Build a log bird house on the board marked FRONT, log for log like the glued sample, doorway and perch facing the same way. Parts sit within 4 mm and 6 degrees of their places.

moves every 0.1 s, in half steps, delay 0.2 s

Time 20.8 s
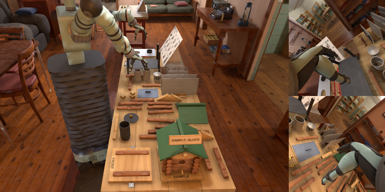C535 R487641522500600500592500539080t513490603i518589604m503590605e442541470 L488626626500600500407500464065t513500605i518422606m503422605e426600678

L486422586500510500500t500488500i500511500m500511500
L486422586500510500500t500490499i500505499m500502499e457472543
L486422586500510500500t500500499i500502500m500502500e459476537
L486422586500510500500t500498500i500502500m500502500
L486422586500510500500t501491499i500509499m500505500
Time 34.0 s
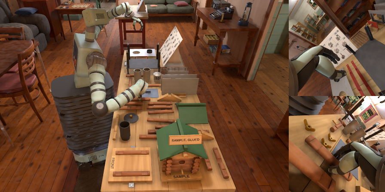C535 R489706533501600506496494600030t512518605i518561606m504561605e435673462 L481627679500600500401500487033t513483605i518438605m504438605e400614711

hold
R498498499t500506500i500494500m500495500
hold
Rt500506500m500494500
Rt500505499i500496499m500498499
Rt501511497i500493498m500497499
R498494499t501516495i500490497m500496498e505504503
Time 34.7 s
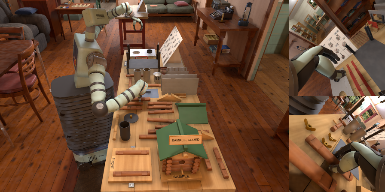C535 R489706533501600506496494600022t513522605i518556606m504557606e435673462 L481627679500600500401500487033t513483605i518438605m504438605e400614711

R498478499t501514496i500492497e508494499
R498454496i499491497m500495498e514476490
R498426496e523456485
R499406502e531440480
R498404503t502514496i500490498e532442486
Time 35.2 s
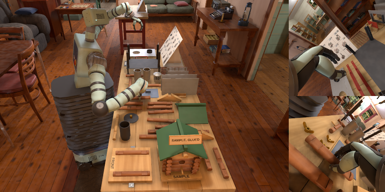C535 R489702532501600506496494600019t512524604i518555605m503556605e436671461 L481627679500600500401500487033t513483605i518438605m504438605e400615711

R498414503
R498432503
R496452502
R497474500t501512497i499491497
Rt501511497i499492497m500496499
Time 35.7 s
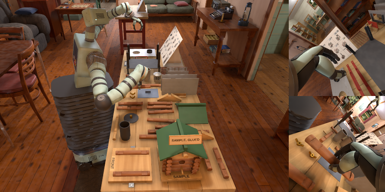C535 R489679533502600506496494600019t513523604i518555606m503556605e443657457 L481627679500600500401500487033t513483605i518438605m504438605e400614711

Rt501510497
Ri500493498m500497499
B500499499
Rt501513497i500492498m500497499 B500495491
Rt501514497m500496499 B498487476
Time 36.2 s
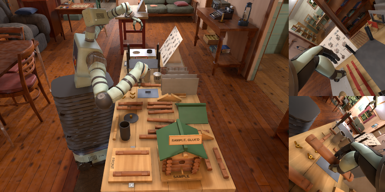C535 R488676533501600506496494600020t513523604i517555605m503556605e443655457 L481627679500600500401500487033t513483605i518438605m504438605e400614711

B497478461
B496470448
Rt501512497 B495465438
Rt500510497i499493498m501496499 B494462434
Rt500508498i500494499m501497499 B495463434
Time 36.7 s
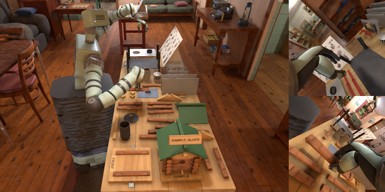C535 R485676513502600505507494600020t513524605i518555605m503556605e432655442 L494628660500600500400500498033t513483605i518438605m504438605e417614699

Rt500507498i500495499 B495466439
Rm500498499 B496471449
Rt500507498 B497478462
B498487478
Rt501508498i499494498m500497499
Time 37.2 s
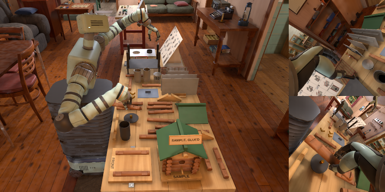C535 R472676471503600506530494595020t512523605i518555606m504556605e404655415 L514627611500600500402500521033t513483605i518438605m504438605e448614669

Rt501510497i499493498m500496499
Rt502512497
Rt502513497i500492498
R499498494500500500500m500496499
R498498496
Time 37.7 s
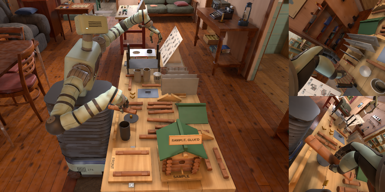C535 R468676465503600505534494594020t512523604i517555605m504556605e398655411 L516628604500600500403500525033t513483605i518438605m504438605e452614663

Rt501512497
Rt501511497i499493498
Rt501510498m500497499
Rt501509498i500494498
R501494491500504500500
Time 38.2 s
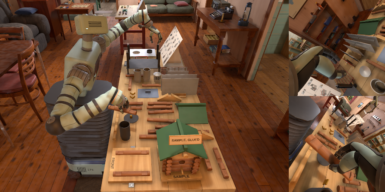C535 R469676465503600505534494594020t513523604i518555606m504556605e398655411 L516627603500600500403500525033t513483605i518438605m504438605e453614663

R510486473499514502500t501508498
R522478449498526503500
R535472424497538505500t501509498
R543472405495548507500
R547476396495554507500t501511497
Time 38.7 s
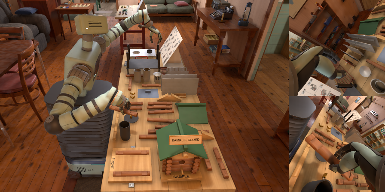C535 R471674459502600504543495590020t513523605i518555605m504556605e397653411 L516627603500600500403500525033t513483605i518438605m504438605e452614663

R548484394495554507500
R549494393495554507500
R549510393493556507500i499493498m500496499
R548528394493556507500t501511497i499492498
R546544398494552505500t501512497e528496498
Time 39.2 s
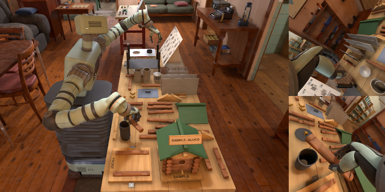C535 R484670431496600502580502560020t513523604i518555605m504556605e399645410 L516627603500600500403500525033t513483605i518438605m504438605e452614663

R544560404494550505500e534506500
R539570415492544504500e536512501
R529576432493534503500t501511497e533514502
R518574454494524501500e525524503
R511556478496514499500t501510497i500493498e514530505
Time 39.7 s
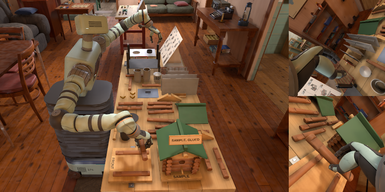C535 R497686402489599501599511513020t513523604i518555605m503556605e409645409 L516627603500600500403500525033t513483605i518438605m504438605e452614663

R503536495e509526504
R499514502e503512502
Rt501511497e502504501
Rt501512497i499492498
R499496502t501513497m500496498
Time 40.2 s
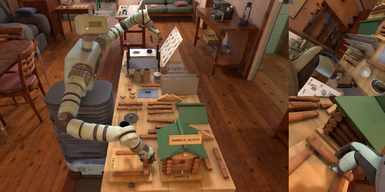C535 R500698397488599501599512504020t513523604i518555605m503556605e410650410 L516627603500600500403500525033t513483605i518438605m504438605e452614663

R497500500498500499500
R496504502497502498500
R496508502497502498500
R496512502497502498500
R496512502t500511497i500492498
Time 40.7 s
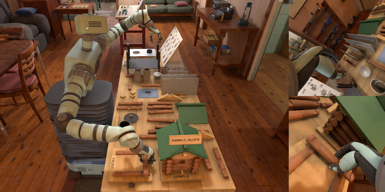C535 R500699397489599499599511504020t513523604i517555605m503556605e410650410 L516627603500600500403500525033t513483605i518438605m504438605e452614663

R496508502
R497506500
hold
R499498502
hold
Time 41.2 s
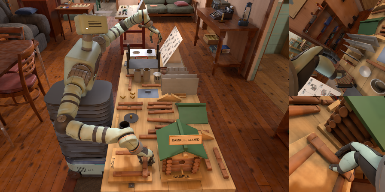C535 R499702397490600498599510503018t512524604i517554605m503555604e409652410 L516627603500600500403500525033t513483605i518438605m504438605e452614663

Ri500495499m500498500
R497494500t501510498
R497486500
R496480502499500502500t501508498
R493480503t501506498i500496498m500498499
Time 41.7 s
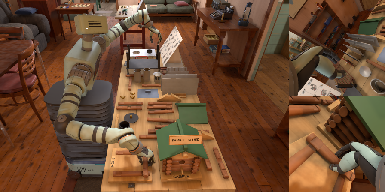C535 R499702397490600498599510503018t512524604i518554605m503555605e409652410 L516627603500600500403500525033t513483605i518438605m504438605e452614663

R493484503500498503500t501504499i500497499
Rt501503499i500498499m500499499
Rt501505499i500496500m500498500
Rt501509498i500494499
Rt501511497i500493498m500497499
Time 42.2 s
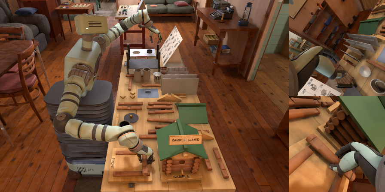C535 R498699397489599498599512503018t513524604i518555605m503555605e409650410 L516627603500600500403500525033t513483605i518438605m504438605e452614663

Rt500509498
R496500502502502501500t500507498i499494498
R497504500504502501500i499495499
R497506500507502500500
R499508502t501502500
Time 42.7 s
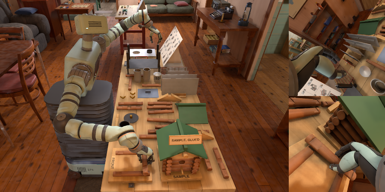C535 R498699397488599499599512503017t512525604i518554605m503555605e409650410 L516627603500600500403500525033t513483605i518438605m504438605e452614663

R499510502503500500500t501499501i501500500m500500501
R497508500t500498501i500501500
R497506500
R496504502t500498501i500502501m500501501
Rt500498501i500503501
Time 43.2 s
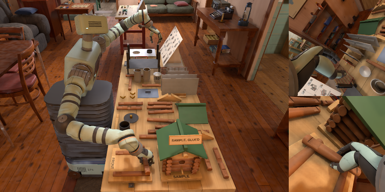C535 R499702397488599503599512503010t513529604i518550604m503552604e410652410 L516627603500600500403500525033t513483605i518438605m504438605e452614663

Rt500498500
Rt500498500
Rm500502501
Rt500498500i500504501
R494502498t500496500i500507501m500505501
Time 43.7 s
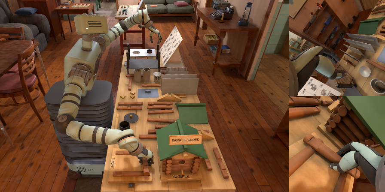C535 R498702397488599503599511503012t513527604i517551604m503552604e410652410 L516627604500600500403500525033t513483605i518438605m504438605e452614663

R492502497t500492500i501510501m500509501
R491502496t500492500i500511501m500509501
R492502497i500511501m500509501
Ri500510501m500508501
Ri500509501m500507501
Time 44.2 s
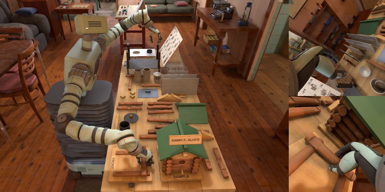C535 R497702397488599503599512503024t513520604i518555605m503557604e409652410 L516627604500600500403500525033t513483605i518438605m504438605e452614663

Ri500509501m500506501
Ri500509501m500506502
Ri500509501
hold
hold
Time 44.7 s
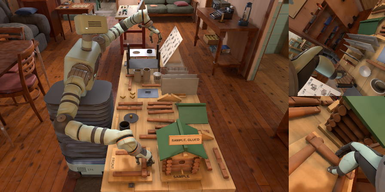C535 R497702396488599503599511503032t512517604i518560605m504562604e409652410 L516627604500600500403500525033t513483605i518438605m504438605e453614663

hold
Ri501507501
hold
hold
Rm500504502
Ri500506501
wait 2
Ri500505500
Ri500504500
R497504500
hold
Ri500502500m500504501
R497500500
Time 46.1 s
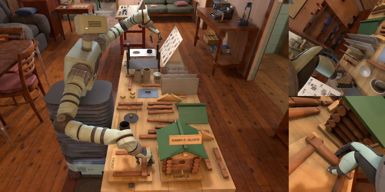C535 R497702396489599503599511503034t512517604i518565606m503562605e408652410 L516627604500600500403500525033t513483605i518438605m504438605e453614663

R497494500i500501500
R499480502
R499460502i500497500m500502500
R499436504500498500500m500497499
R501408513500494500500i500497500
R506392526502488501500
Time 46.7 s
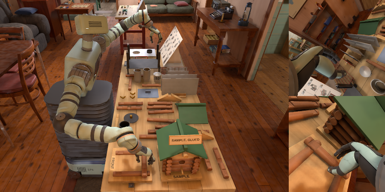C535 R497696396488599503599512503036t512517604i518565606m503566606e408649410 L516627603500600500403500525033t513483605i518438605m504438605e452614663

R514390546505478503500m500498500
R522402570505466506500
R528422591505456506500
R530440603508450506500
R528456601510450507500e567470513
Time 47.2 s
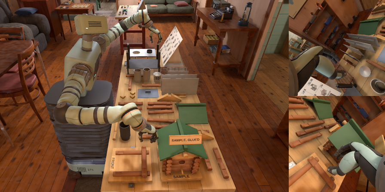C535 R502670409485599502596514524033t512517604i518563606m503562606e413634409 L516627603500600500403500525033t513483605i518438605m504438605e452614663

R528470599510452507500
R530486603511448505500
R534502608509446504500
R534518610508446506500
R533532609508446506500
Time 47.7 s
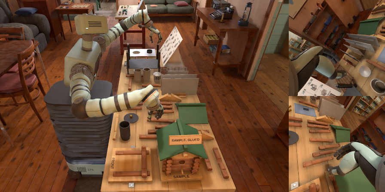C535 R510663436477597501573516567033t512517604i518563606m503562606e431631413 L516627603500600500403500525033t513483605i518438605m504438605e452614663

R531548608508448506500
R529560604508450506500
R526572597508454506500
R524580586507458505500
R518586564506468502500
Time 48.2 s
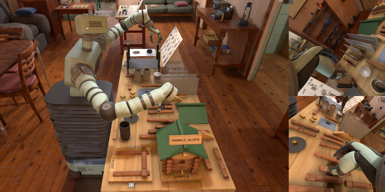C535 R519676465472596495531514594033t512517604i518563606m503562606e456646426 L516627604500600500403500525033t513483605i518438605m504438605e452614663

R510582541504480501500
R500566520
R498544506501498498500
R497522500
hold
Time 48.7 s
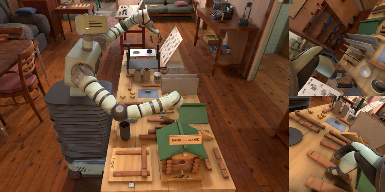C535 R523697478470595493509511599033t512517604i518563606m503562606e467659439 L516627604500600500403500525033t513483605i518438605m504438605e452614663

hold
R498498499498500499500
R498506499
R498516496500502497500
R497520498
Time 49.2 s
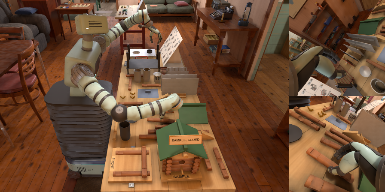C535 R523700478471595492509511599033t512517604i518563606m503562606e466661440 L516627604500600500403500525033t513483605i518438605m504438605e452614663

R497522500
R497516500
R498508499
R498502499
hold
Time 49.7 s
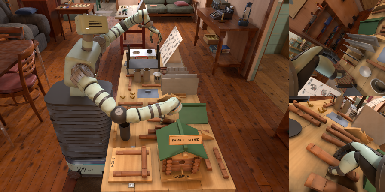C535 R523705477472596493510511599033t512517604i518563606m503562606e465664441 L516627604500600500403500525033t513483605i518438605m504438605e452614663

hold
R497498500t500502501i500497500m500497500
Rt500504501i500494500m500494500
Rt500504500
Rt500506500i500494500m500495500
Rt500505499i500497499m500498499
R497494500t501510498i500495499m500497499
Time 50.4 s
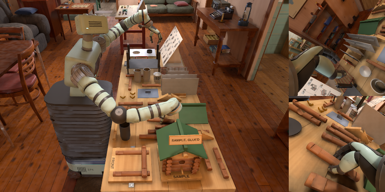C535 R523706477472596493510511599024t513520605i518557606m504557606e465664441 L516627604500600500403500525033t513483605i518438605m504438605e452614663

R497474500t501515496i499492497m500496498
R497450498t501516495i499490497m500495498
R491422491500504500500t501516495i499489497m500494498e503468485
R486400482500510500500m500494498e495458472
R474394464500520500500
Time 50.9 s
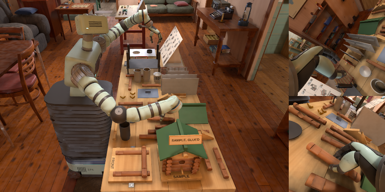C535 R523701477472596493510511599020t513523604i517556605m503556605e465662439 L516627604500600500403500525033t513483605i518438605m504438605e452614663

R461398445500528500500
R451410431502536501500
R444420421500540503500
R440428415500542503500t501514496i500490497
R440434415502544501500
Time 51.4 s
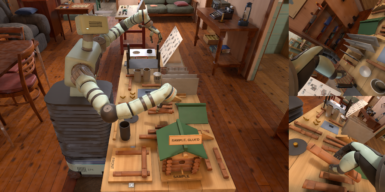C535 R515675466472596498531511594019t513523604i517556605m503556605e455648425 L516627604500600500403500525033t513483605i518438605m504438605e452614663

R445452422502542501500t501513496
R449468430502536501500i500491497e414440476 Le502502497
R452476434500534503500e424456485
R454488437499532502500m500495499e432500488
R450500435499534502500e440550484
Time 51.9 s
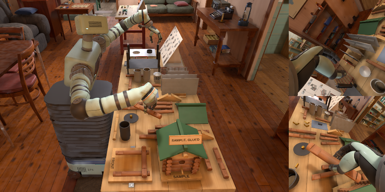C535 R501660444474596510565510576020t512523604i518555605m503555605e428630412 L516627603500600500403500525033t513483605i518438605m504438605e452614663

R447510430499536502500t501515496e439564489
R441526421499540502500
R438542414499544502500
R437554413499544502500
R436564415499544502500t501513497m501495498
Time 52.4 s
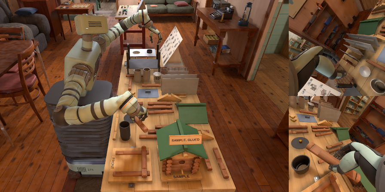C535 R488662426478596519586510550020t512523604i518555605m503555605e409641409 L516628603500600500403500525033t513483605i518438605m504438605e452614663

R439574420499542502500
R446580427499538502500i500492498
R461582445499530502500m500496498
R472582463499520502500i499493498e483560524
R484568481498510499500t501512496
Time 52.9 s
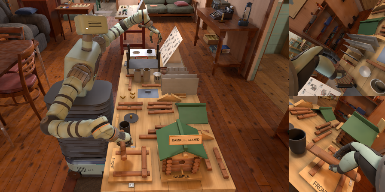C535 R472681403487596526599510512020t512522605i518555605m504555605e390657413 L516627603500600500403500525033t513483605i518438605m504438605e452614663

R493546495
R497522500
R496504502499500502500t501514497i500491498
Rt501516496m500495499
Ri500490497m500495498
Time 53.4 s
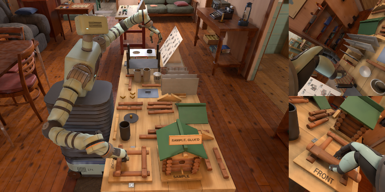C535 R469696398490596527599510503020t512523604i517555605m503555605e388668418 L516627603500600500403500525033t513483605i518438605m504438605e452614663

R499498502
R499500502501500498500t501513496i500491497
R497504500503502495500t501512497i500492498m501495499
R497508500505502493500i500493498
R499510502503500492500m500496499
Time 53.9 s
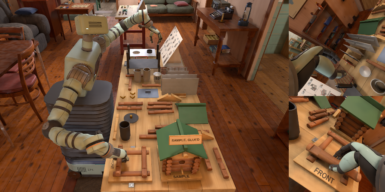C535 R469697398490596527599510503020t512523604i518555605m503555605e388669418 L516627603500600500403500525033t513483605i518438605m504438605e452614663

R498512503
R498512503501500498500t501511497
R499508502i499494498
R497504500
R497504500
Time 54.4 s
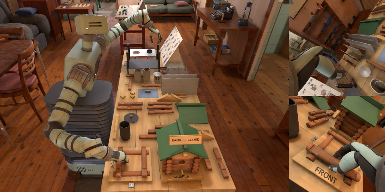C535 R468701398494595530600506502020t512523604i518555605m503555605e387672420 L516627603500600500403500525033t513483605i518438605m504438605e452614663

Rt501513497i500492498
Rt502515496i500490498m501495498
Ri500490497
Rt501512497i499493498m500496499
R497500500t500504499i500498499m500499500
Rt500499500i500501500m499501500
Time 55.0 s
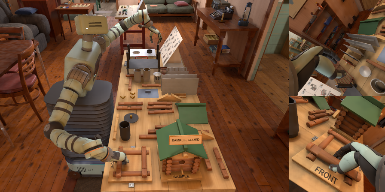C535 R469701398494595530600506502019t513523604i518555605m504555605e388673420 L516627603500600500403500525033t513483605i518438605m504438605e452614663

Ri500501500m500502500
R497496500t500498500i500502500m500502500
R499488502t500498500i500503500m500503500
R500476503t500497500i500504500m500504500
R499460502i500502500m500503500
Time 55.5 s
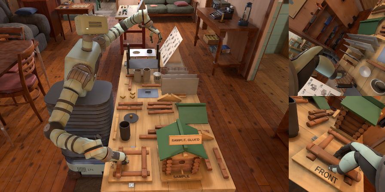C535 R468701398494595530600506502024t513521604i518557605m503557605e387673420 L516627603500600500403500525033t513483605i518438605m504438605e452614663

R498444503
R500418510498498499500m500501500e501458481
R504396518498496499500i500501500e503446478
R514396542497490498500e509442477
R524412569495482497500e516456482
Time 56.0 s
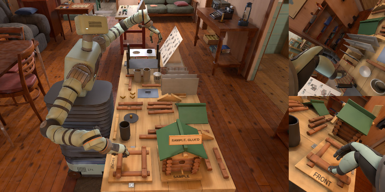C535 R469686399494596529600505503029t513518604i518560605m503561605e387665417 L516627603500600500403500525033t513483605i518438605m504438605e452614663

R533448595492476497500
R539484611491472496500
R541502618492470494500
R543508619492470494500e549502493
R540512619492470494500e561502494
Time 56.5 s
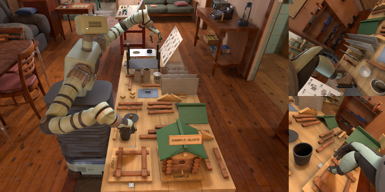C535 R478672422492598520597504523030t513518604i518561605m503561605e391656413 L516627603500600500403500525033t513483605i518438605m504438605e452614663

R540512619492468494500
R540512619490468493500
R539512621490470493500
R535512623492470494500e594478503
R532512621492470494500e604490513
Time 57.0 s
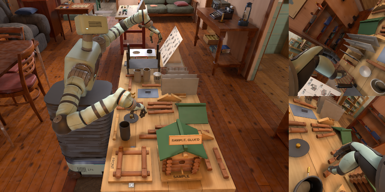C535 R489676454491599507587504549030t513518604i518561605m503561605e407652410 L516627603500600500403500525033t513483605i518438605m504438605e452614663

R532512621493468493500e612510526
R528514623493468493500e619534540
R527514625491470491500e620548556
R524514625491470491500e618550572
R520514627492468494500e612544585
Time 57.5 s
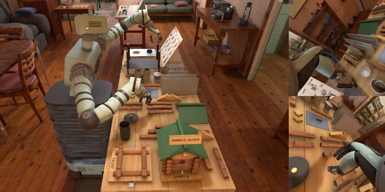C535 R498681486495600496570507571030t513518604i518561605m503561605e435651415 L516628603500600500403500525033t513483605i518438605m504438605e452614663

R517516628492468494500e604540596
R514514628490468493500e593532603
R513516627490468493500e581526610
R510516627490468493500e569522613
R507518628492470494500e558518618
